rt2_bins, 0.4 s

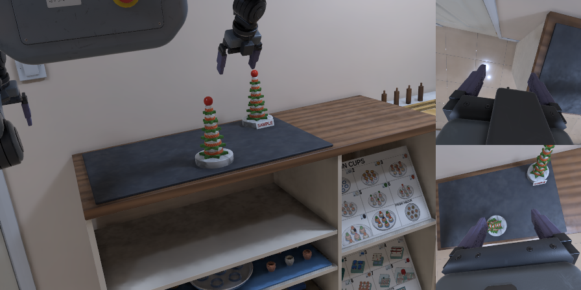R 368 -431 295, 57 0 -82, 1 -100 0, 94. L 511 227 210, 29 0 -96, 0 -100 0, 94. Base. Camera -824 73 513, 89 -31 -34, -36 -93 -10

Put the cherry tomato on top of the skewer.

1 128 128 128 128 128 128 0 128 128 128 128 128 128 0 128 128 128
